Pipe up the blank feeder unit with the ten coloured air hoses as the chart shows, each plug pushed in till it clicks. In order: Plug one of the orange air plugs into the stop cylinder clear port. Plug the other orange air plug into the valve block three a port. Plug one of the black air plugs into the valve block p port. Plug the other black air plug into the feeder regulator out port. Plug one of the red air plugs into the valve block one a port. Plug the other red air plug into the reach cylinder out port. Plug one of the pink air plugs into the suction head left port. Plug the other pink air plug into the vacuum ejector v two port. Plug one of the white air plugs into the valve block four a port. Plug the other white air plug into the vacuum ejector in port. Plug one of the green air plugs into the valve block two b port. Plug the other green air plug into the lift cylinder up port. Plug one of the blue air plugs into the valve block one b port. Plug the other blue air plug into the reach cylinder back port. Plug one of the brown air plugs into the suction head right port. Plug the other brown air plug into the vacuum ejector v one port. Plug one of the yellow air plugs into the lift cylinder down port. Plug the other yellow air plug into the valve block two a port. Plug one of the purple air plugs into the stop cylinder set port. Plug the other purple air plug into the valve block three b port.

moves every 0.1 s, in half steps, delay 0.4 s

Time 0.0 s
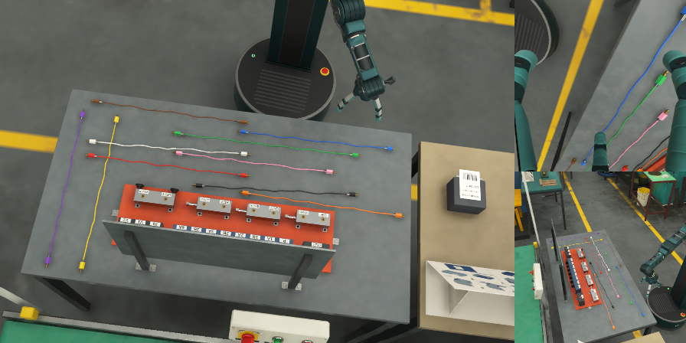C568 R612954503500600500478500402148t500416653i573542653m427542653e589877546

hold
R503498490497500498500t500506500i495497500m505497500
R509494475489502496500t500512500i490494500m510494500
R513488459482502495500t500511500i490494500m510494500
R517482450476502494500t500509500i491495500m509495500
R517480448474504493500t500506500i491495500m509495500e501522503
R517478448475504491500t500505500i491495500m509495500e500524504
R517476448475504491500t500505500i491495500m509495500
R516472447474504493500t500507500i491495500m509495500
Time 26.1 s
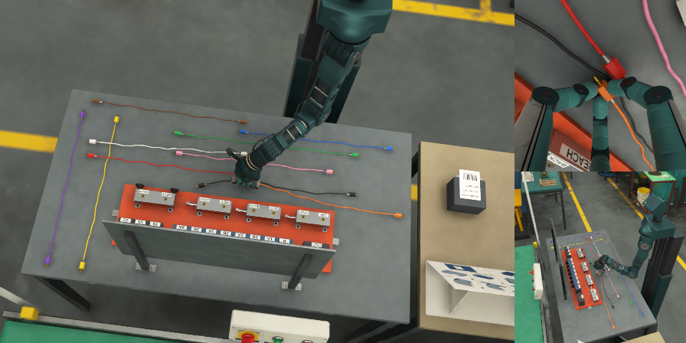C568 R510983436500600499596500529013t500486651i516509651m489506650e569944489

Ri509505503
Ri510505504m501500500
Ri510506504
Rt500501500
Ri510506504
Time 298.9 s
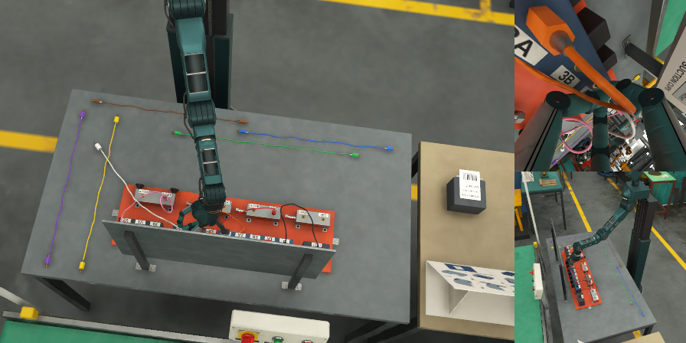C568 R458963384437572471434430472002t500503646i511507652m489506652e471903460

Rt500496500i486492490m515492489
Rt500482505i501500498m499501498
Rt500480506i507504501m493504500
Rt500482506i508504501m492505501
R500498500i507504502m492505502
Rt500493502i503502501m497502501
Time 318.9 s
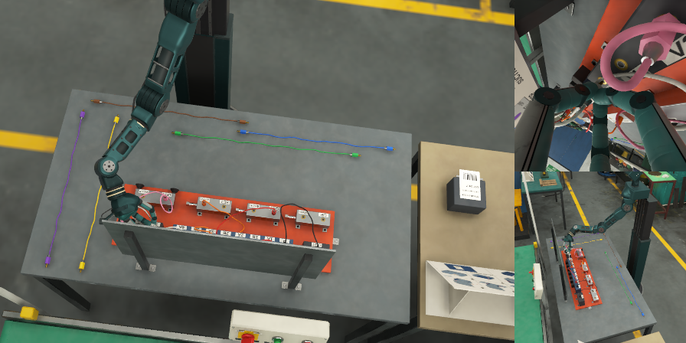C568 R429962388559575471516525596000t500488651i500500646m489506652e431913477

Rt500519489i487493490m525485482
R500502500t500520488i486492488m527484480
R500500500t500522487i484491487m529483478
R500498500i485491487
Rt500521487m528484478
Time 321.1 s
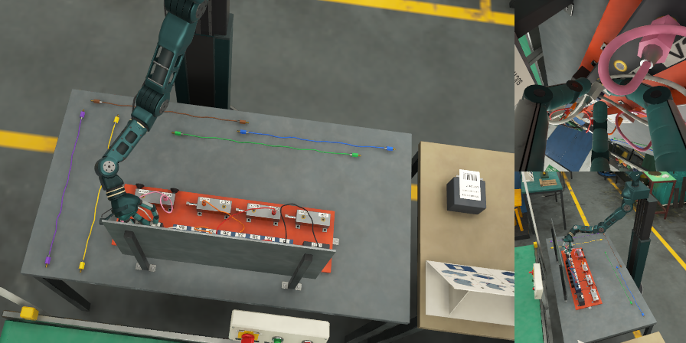C568 R428962387559576471516525596024t500479653i516509652m482511652e431913477

R513498493510504528500
R510498494509504525500i498499500
R508498493508504523500i497498499
R507498495506504517500
R504498497503502511500
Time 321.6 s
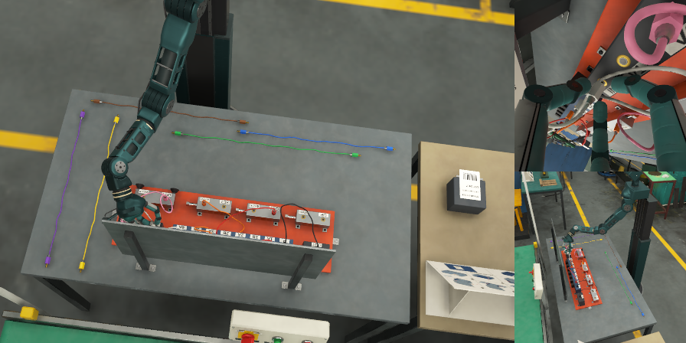C568 R430962387545586475514521597028t500479653i521512653m482511652e436915477

hold
hold
Rt500503500i498499500m502499500
Rt500506500i496498500m504498500
Ri496498500m504498500
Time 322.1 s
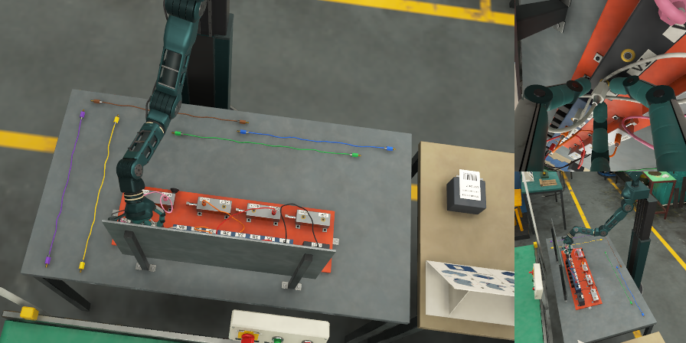C568 R431962386527594479514517597026t500479653i519511652m482511652e441916476

Rt500506500i496498500m504497500
Rt500506500i496498500m505497500
Rt500506500i496498500
Rt500500499i496497500m505497499
Rt500503498i498499499m504498498
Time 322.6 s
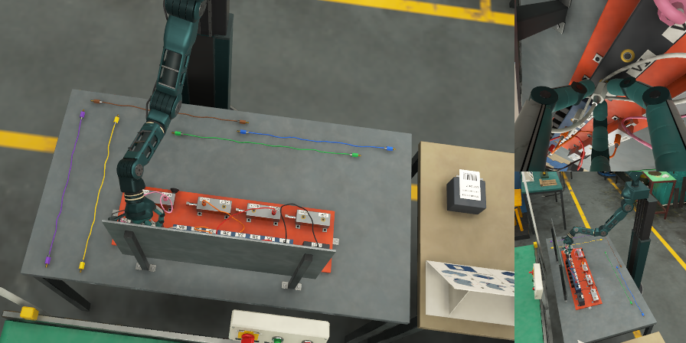C568 R431962386527594479514517597016t500485653i515509652m485509653e441916476

Rt500513494i486492492m516491491
Rt500522488i476486483m526485482
Rt500520489i477487484m525486483
R500502500502500501500t500520489
R503506499i477487484m525486483
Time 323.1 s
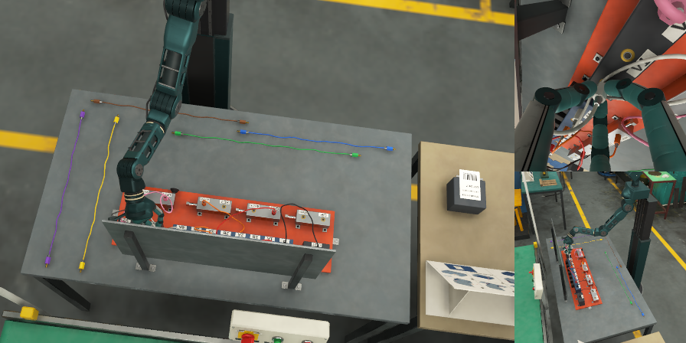C568 R431962386527594479514517598012t500487653i512507653m487508654e441916476

R503510499501500503500t500520488m525485482
R503514499t500522487i474485481m528484479
R504518497502500501500t500525485i471484478m531482476
R504522497t500526484i470483477m532482475
R503524499
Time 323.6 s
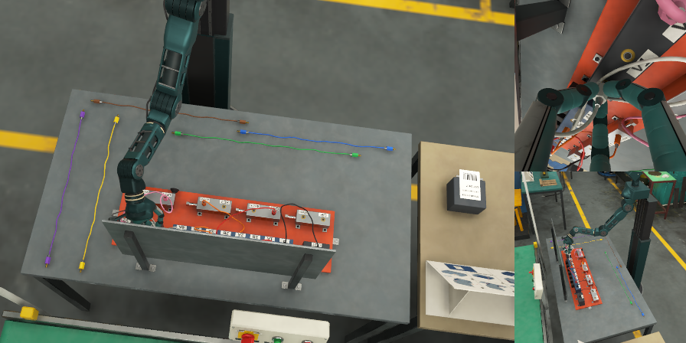C568 R432962386526594480514517598009t500489652i511506652m488507653e441916476

R503526499
R503526499
hold
R503512499
R502504501
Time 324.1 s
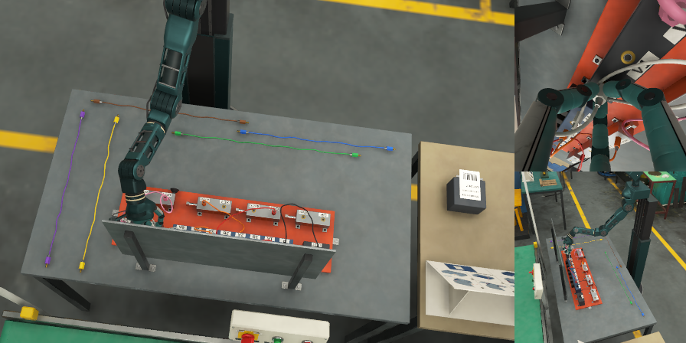C568 R432963385526594480514517598008t500489652i511506652m488507653e441915476

R502500501
R502496501
R501494503
hold
hold
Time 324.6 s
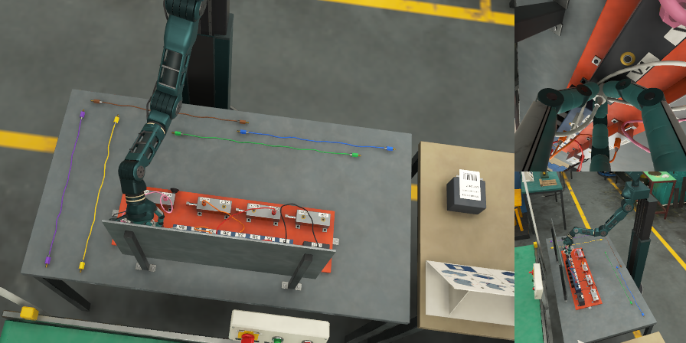C568 R432964385526595481514516598008t500489652i511506652m488507653e441916476

R500502500
R500506500t500525484i471483477m531482475
R501508503t500517489i478487484m524486483
Rt500502496i494496495m508496494
Rt500491500i505503500m495503499
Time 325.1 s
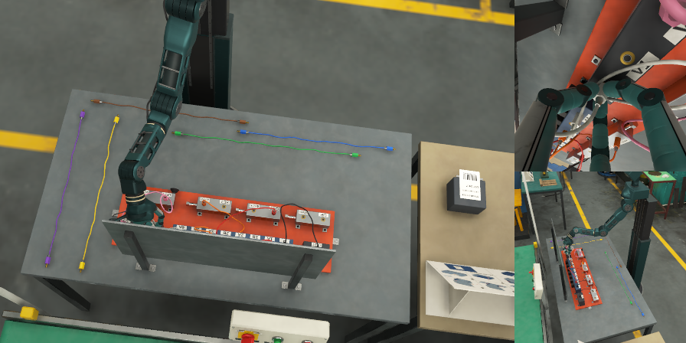C568 R432964385526595481514516598008t500489652i511506652m488507653e441916476

Rt500490501i507504501m494504500
Rt500490502i508505502m494504501
R500502500t500496501i508504502
Ri508505503m499501501
Rt500501500i508505503
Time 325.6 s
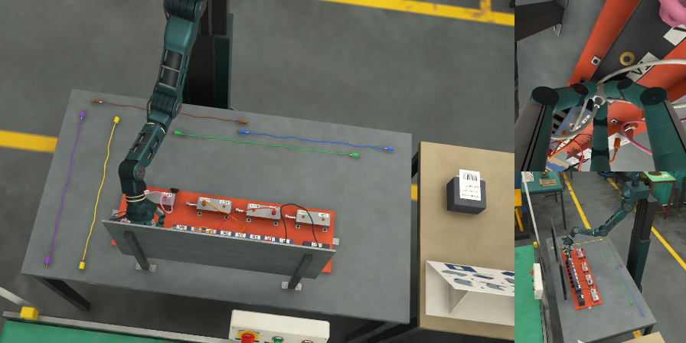C568 R432964386526595480514516598017t500482652i513508651m485509652e442916476

Rm501500500
Ri508505503
Ri508505504
hold
R499502502500500500500t500498500i511506504m498501500
R495492504495500502500i512507504
R491478509485502506500i512507503
R486454513477504508500
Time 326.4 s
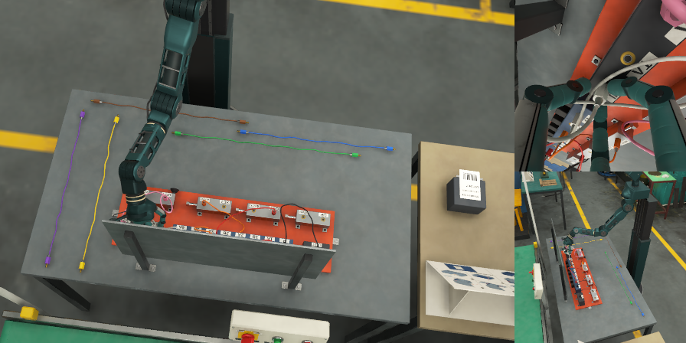C568 R432964385526595480514517598024t500479653i516509651m482511653e442916476

R483430518471504511500i499499499
R484420521469502515500i494496498
R486426517474500518500i493496498
R492454507485492524500i495497499
R497482501494484531500
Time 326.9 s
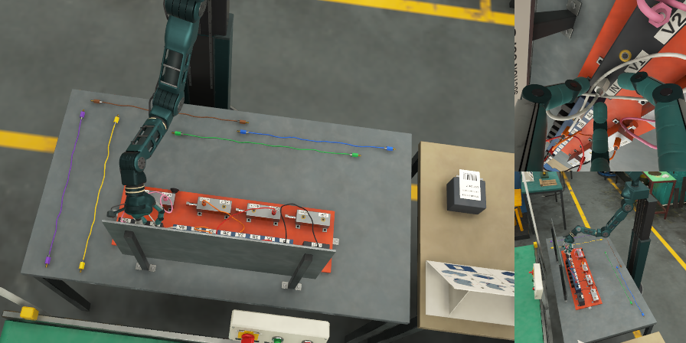C568 R429954387520592465514532594036t500477653i528516655m480512653e443921484

R501496498498480533500
R503498499498482533500
R502498501499482534500
R502496501499482534500
R502496501498480533500
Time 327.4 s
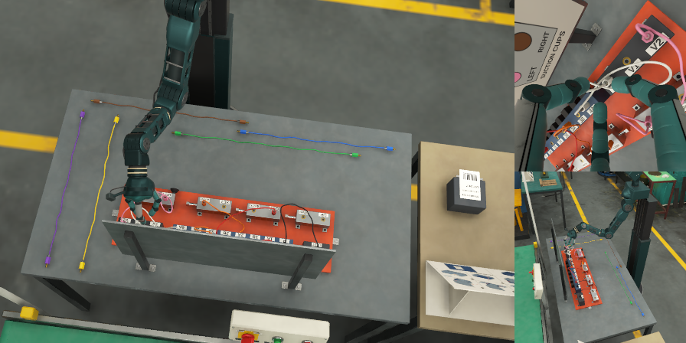C568 R426943389502589454496546589030t500477653i521512653m480512653e446924489

R502498501498480533500
R502498501499482534500
R502498501500482532500
R502498501500482532500
R502498501500482532500
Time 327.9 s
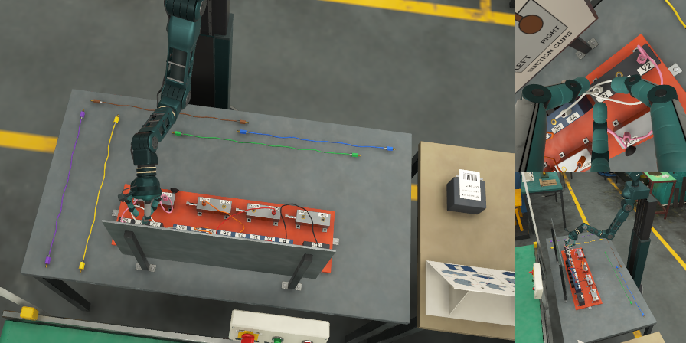C568 R426943389483586451467542585030t500477653i521512653m480512653e448926491

R502498501499480534500
R502498501499480534500
R502500501502482533500
R501500503502482533500
R501498503500480532500
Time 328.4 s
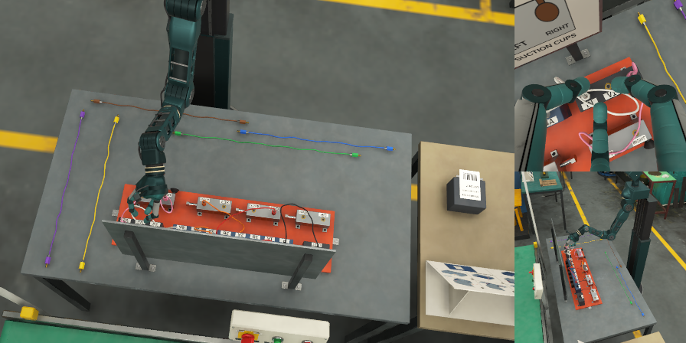C568 R426942390466577447442527577030t500477653i521512653m480512653e451927493

R500498500500480532500
R500498500499482534500
R501500503501482535500
R502500501502480533500
R500498500500480532500
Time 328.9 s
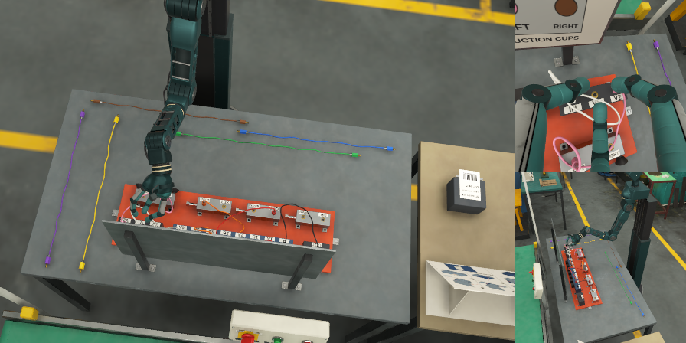C568 R426941390454565440424505564030t500477653i521512653m480512653e453928496

R499500502500480532500
R499500502502480533500
R499498502502482533500
R499498502503482531500
R499500502503480531500
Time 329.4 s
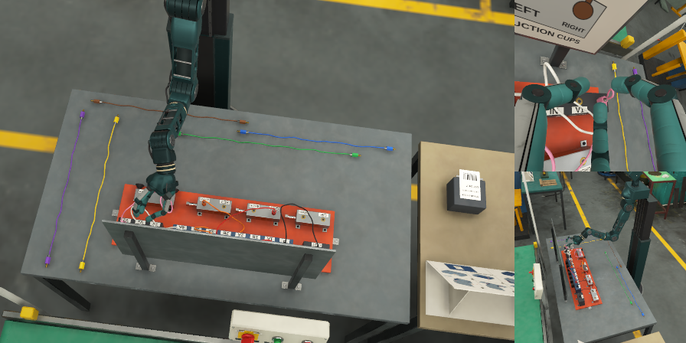C568 R426940390447550431416480550030t500477653i521512653m480512653e454929500

R499500502502480533500
R499500502502480533500
R499498502502480533500
R499500502502480533500
R499500502502480533500
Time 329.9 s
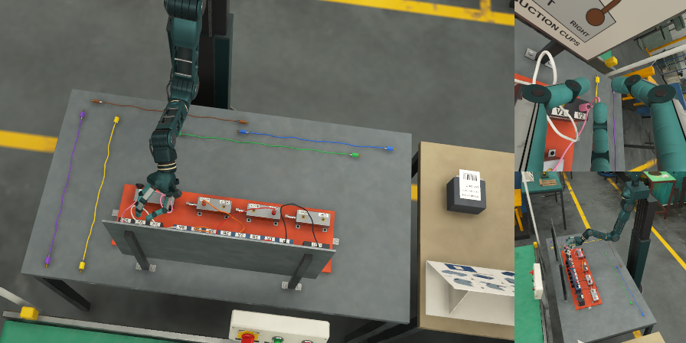C568 R426940390448535422418453534030t500477653i521512653m480512653e454930502

R500498500503480531500
R498498499503480531500
R497498501502480533500
R496498503502480533500
R499498502503480531500
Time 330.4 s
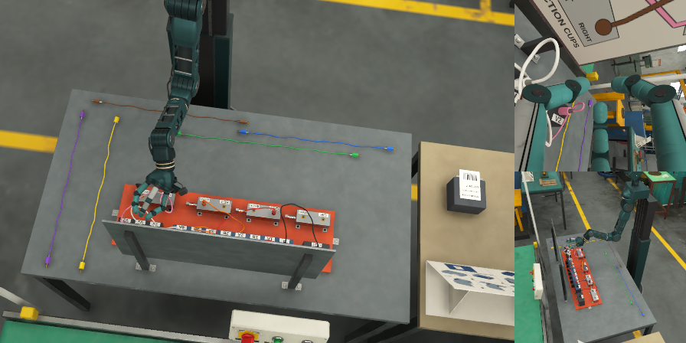C568 R426939390455522414432429518030t500477653i521512653m480512653e455931505

R499498502503480531500
R497500501503480531500
R497498501504480530500
R498498499504488518500
R498498499501496507500
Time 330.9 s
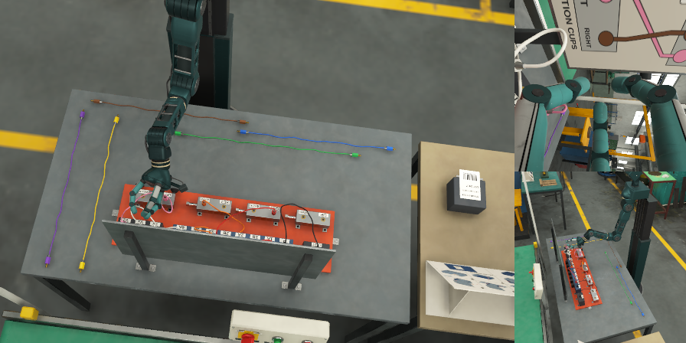C568 R426938390467512406454411505030t500477653i521512653m480512653e454931507

hold
hold
R500500500502492513500
R499498502502482526500
R497498501503478531500
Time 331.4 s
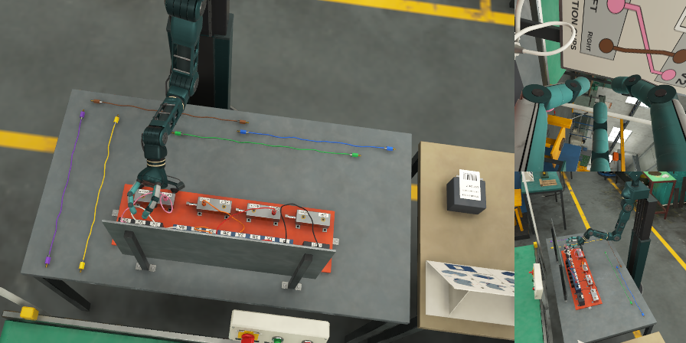C568 R425938390474509404468405500030t500477653i521512653m480512653e454931507

R497498501503480531500
R497496501503480531500
R497498501505480532500
R497498501505478532500
R497496501503478531500
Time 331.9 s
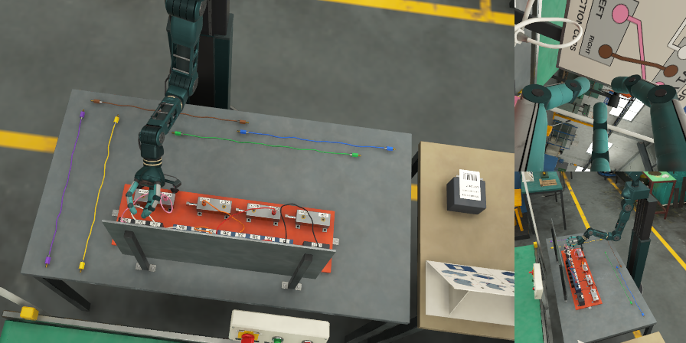C568 R425937390487507401488401495030t500477653i521512653m480512653e453931507

R498496499503478531500
R498496499506478531500
R498498499506478531500
R497496501504478530500
R497496501504478530500
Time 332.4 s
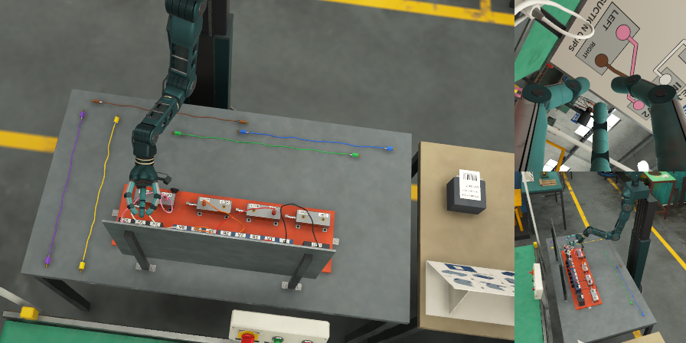C568 R425937390503509400517402492030t500477653i521512653m480512653e451931506

R498494499505478532500
R498496499505478532500
R498498499504478530500
R498496499504478530500
R498496499506478531500
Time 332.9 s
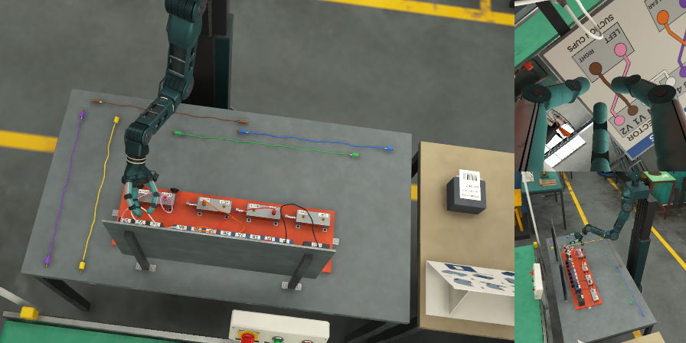C568 R425936390521518404548413495030t500477653i521512653m480512653e448929502

R498496499505478532500
R498494499503478531500
R498494499506478531500
R498496499507478529500
R500496500507476529500
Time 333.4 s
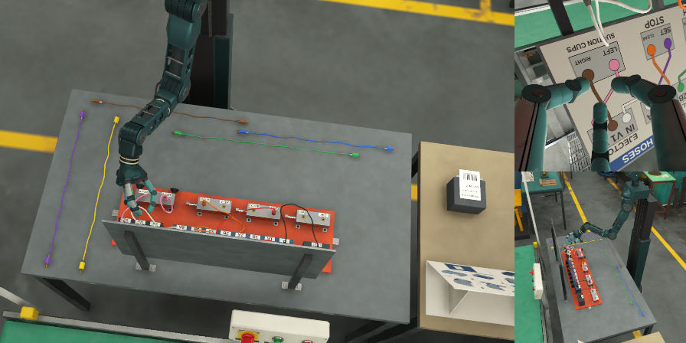C568 R425936390534530411571430504030t500477653i521512653m480512653e446928498

R500496500507476529500
R499494497506476531500
R501496498506476531500
R501496498507478529500
R500496500507478529500
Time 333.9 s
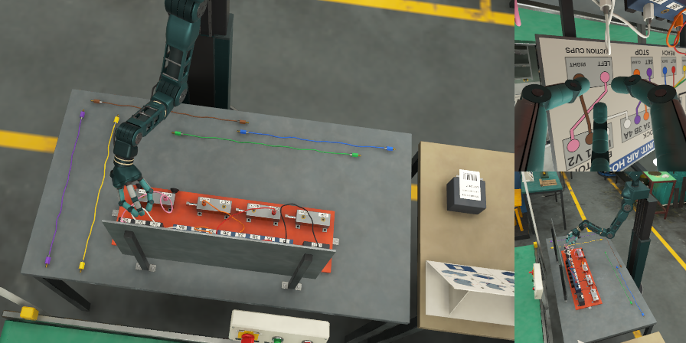C568 R425935390542545421586452518030t500477653i521512653m480512653e443926493

R498496499507476529500
R498496499506476531500
R501496498504476530500
R501494498505476528500
R501494498507476529500
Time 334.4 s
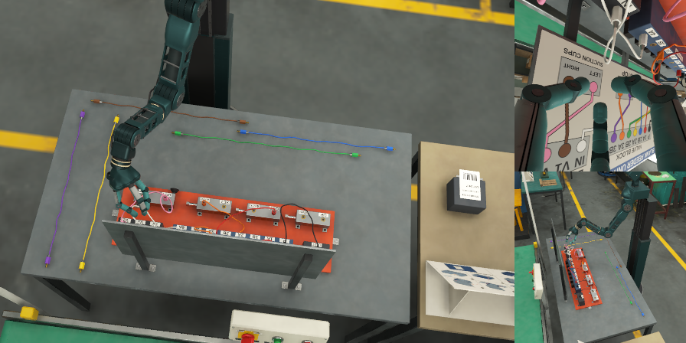C568 R425934390543562434590475535030t500477653i521512653m480512653e442923488

R501494498507478529500
R501496498507476529500
R503496499507476529500
R501494498507476529500
R500494500509476530500
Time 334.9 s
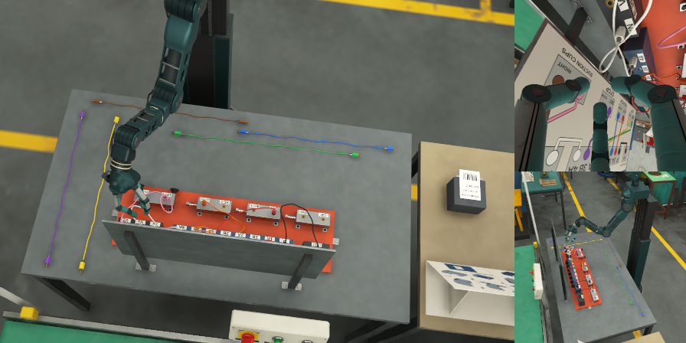C568 R425933390537576447584497554030t500477653i521512653m480512653e441921484

R500496500510476528500
R503496499508476527500
R503496499508476527500
R503496499508476527500
R501494498506478526500
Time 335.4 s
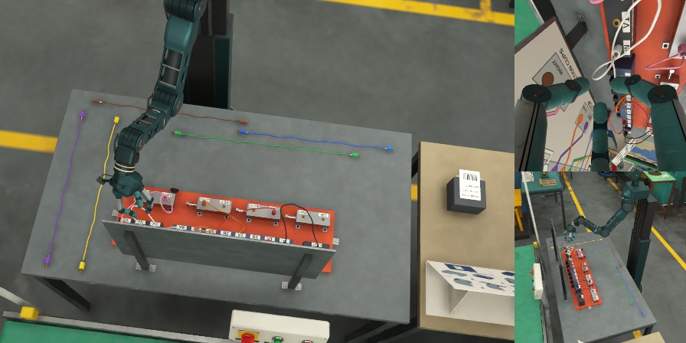C568 R425932391525588460568513572030t500477653i521512653m480512653e442918479

R500492500504478525500
R500490500503482523500
R502490501502486517500
R500494500501492510500
hold
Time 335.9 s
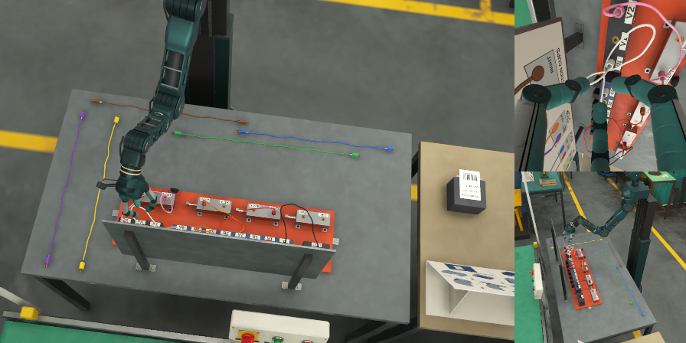C568 R425931391510595470547522585030t500477653i521512653m480512653e444916476

R500500500
hold
B500500499
B500500493
B500500480
R497500501 B500500464
B500500451
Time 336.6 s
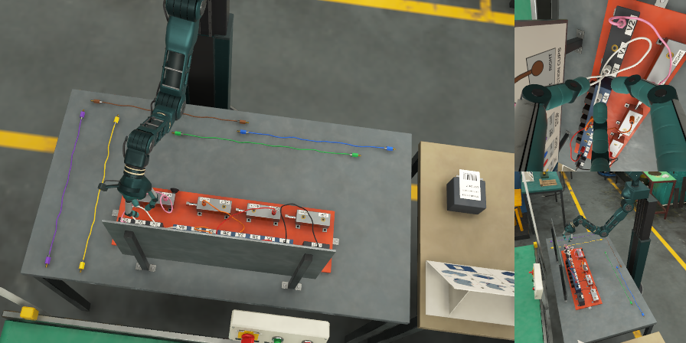C568 R424930391504596471539525589030t500477653i521512653m480512653e445916475

B500500441
R497500501 B500500433
B500500427
R499500502 B500500425
B500500426
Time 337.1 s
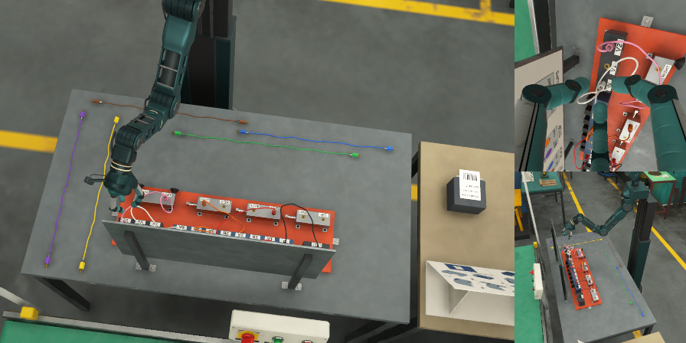C568 R407930396500596471549525583030t500477653i521512653m480512653e435916478

B500500430
B500500437
B500500447
B500500459
R504498497 B500500473
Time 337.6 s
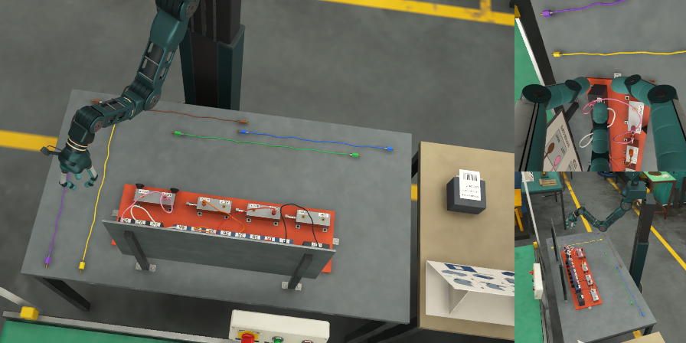C568 R369930416493596472570525567030t500477653i521512653m480512653e418916488

B500500487
R502500497 B496500494
R502500497 B487500490
B475500480
R504494509 B465501470
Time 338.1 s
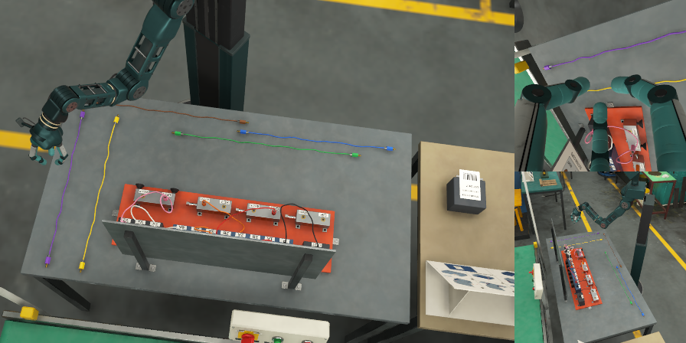C568 R350930432489596473579525556030t500477653i521512653m480512653e411916494

B456501462
B447502456
B440503450
R502500501 B436503446
B434503445
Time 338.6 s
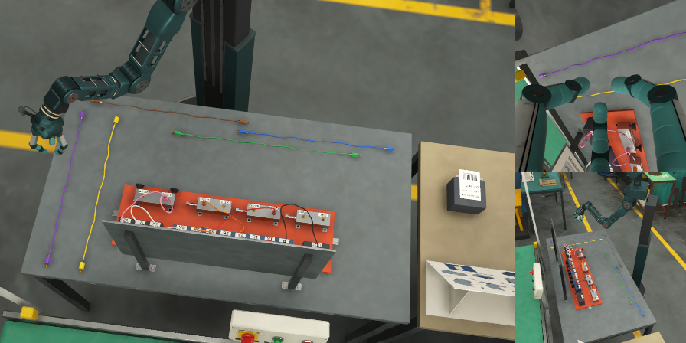C568 R350930449487596475583525550030t500477653i521512653m480512653e416916509

B432504443
B433504443
B435503447
B441503453
B447503456
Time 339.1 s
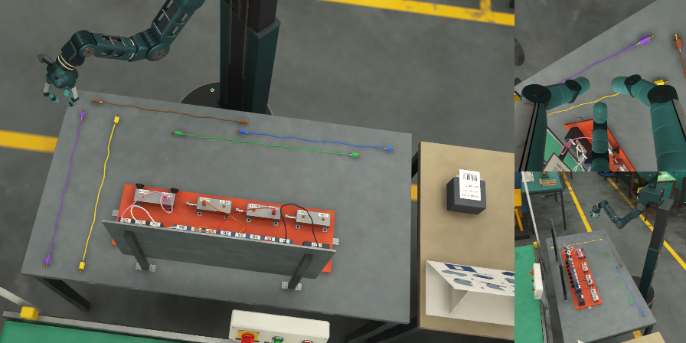C568 R356930496482596478591525533030t500477653i521512653m480512653e434916544

B455502463
B463501472
R496502495 B474501479
B485501487
R496504495 B495501497
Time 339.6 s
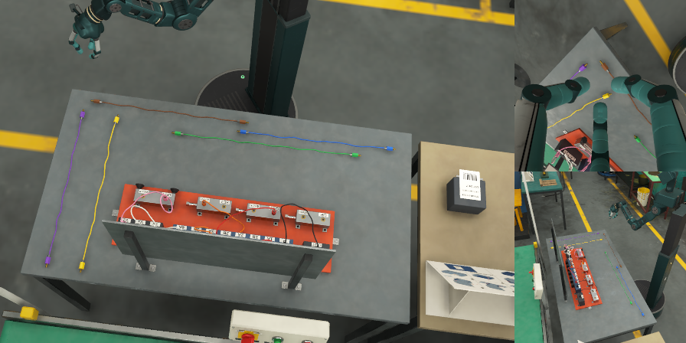C568 R372930541478596481596525515030t500477653i521512653m480512653e455916571

B500501507
B501501516
B500501526
R504496497 B500501535
B500501544
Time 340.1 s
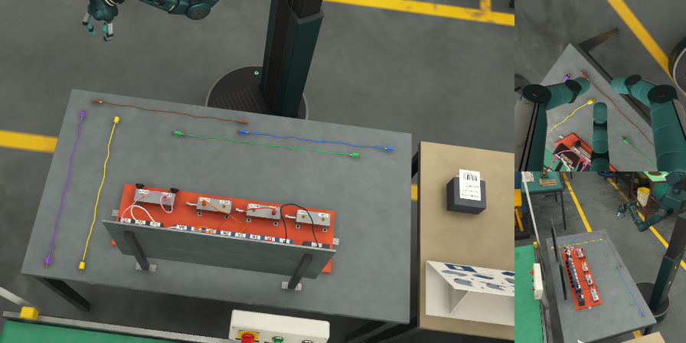C568 R378930552477596482596525510030t500477653i521512653m480512653e461916576

B500501551
R499502497 B500501559
B500501565
B500501571
B499501575
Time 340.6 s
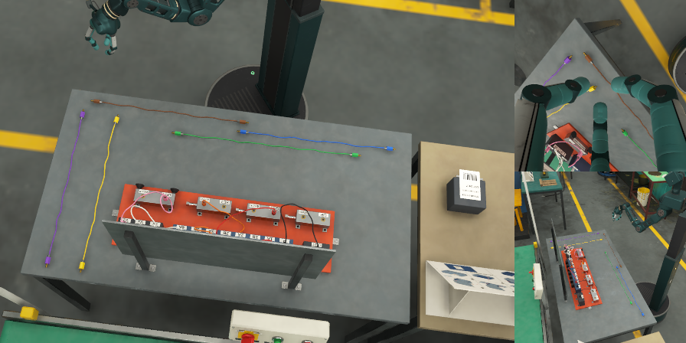C568 R384930533479596480594525522030t500477653i521512653m480512653e464916567

R503498499 B499501579
B500501582
R501500498 B500501584
B499501583
B499501582
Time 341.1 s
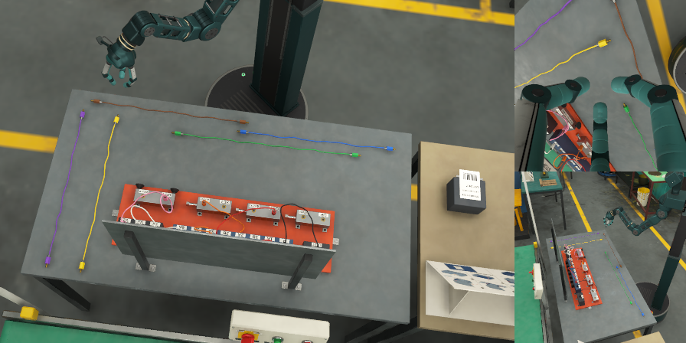C568 R402930502484596476587525543030t500477653i521512653m480512653e472916554

B499501580
B499501577
B499501572
B500501567
R497500501 B500501560
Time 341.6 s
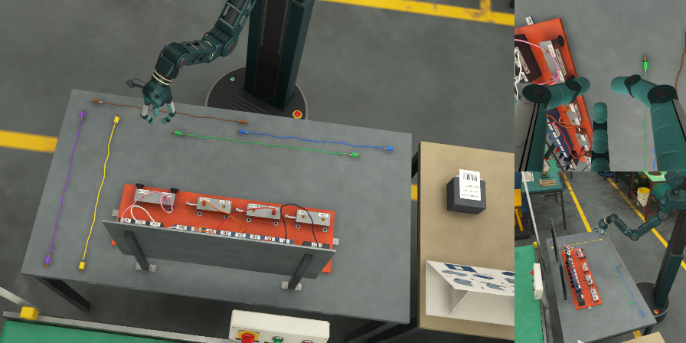C568 R441930465493596472568525569030t500477653i521512653m480512653e491916536

B499501553
B499501545
B499501537
R499500502 B499501528
R497500501 B499501519
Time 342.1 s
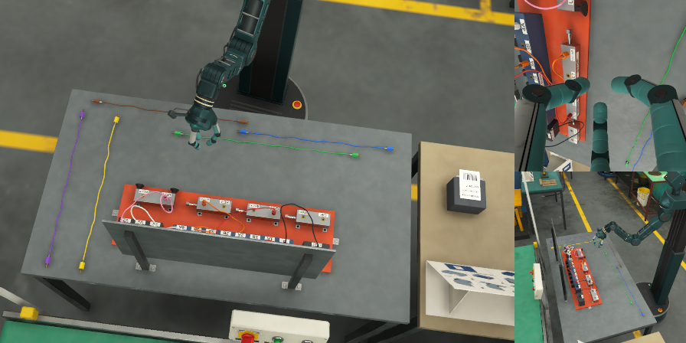C568 R474930448500596471550525583030t500477653i521512653m480512653e504916530

B500501510
R497500501 B505501502
B517501499
B533501495
B546500489
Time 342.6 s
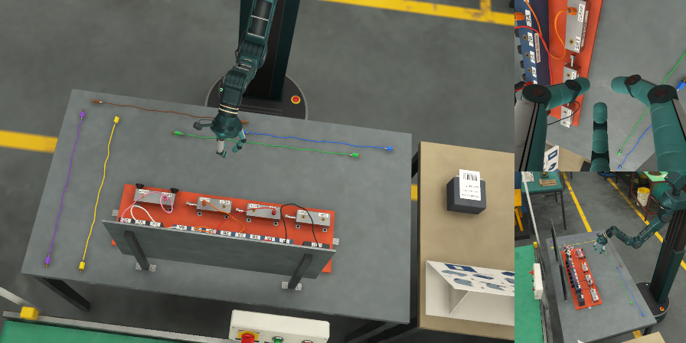C568 R493930443504596471539525589030t500477653i521512653m480512653e512916527

B554499488
B557499490
B555499491
B546499492
B533499493
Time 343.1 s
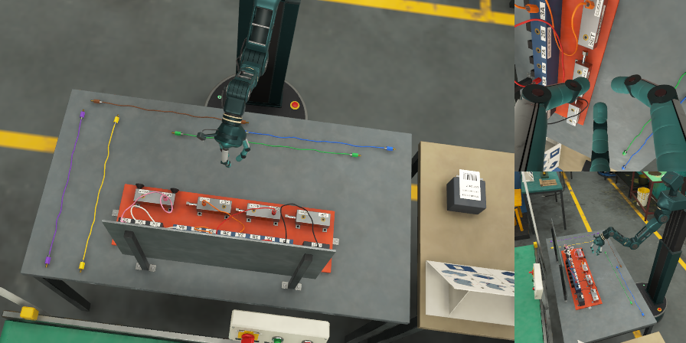C568 R494929428504596471537525589030t500477653i521512653m480512653e512916509

B517499494
hold
hold
hold
hold
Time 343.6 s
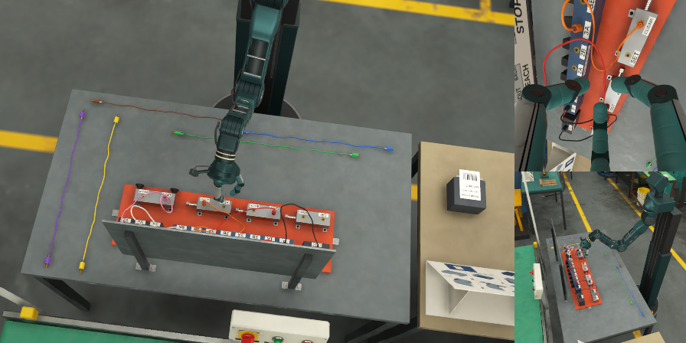C568 R490931402504596472538524589030t500477653i521512653m480512653e509916488

hold
hold
hold
hold
hold
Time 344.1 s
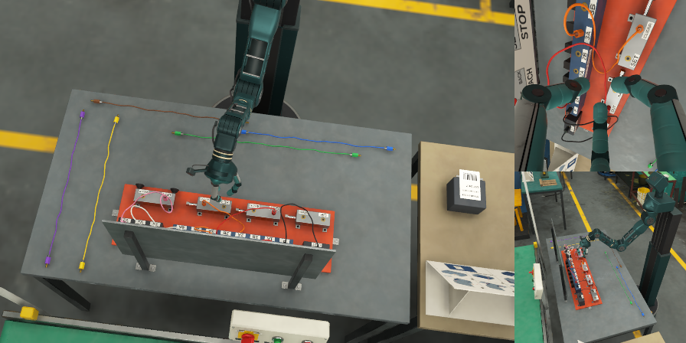C568 R488930404504596471539525589030t500477653i521512653m480512653e508916488

R500500504 B500500500
R496508516499506502500
R491514536499512506500
R488520559497518510500
R485524576495524513500
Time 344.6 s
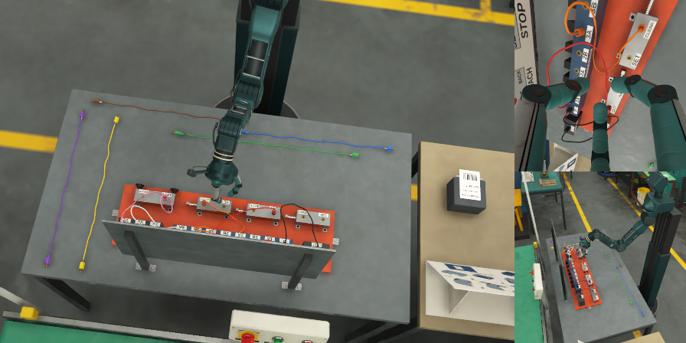C568 R489930404504596471539525589030t500477653i521512653m480512653e509916488

R482526582496530516500
R484526578496532516500
R484526574495532518500
R484526569495532518500
R484524566495532518500
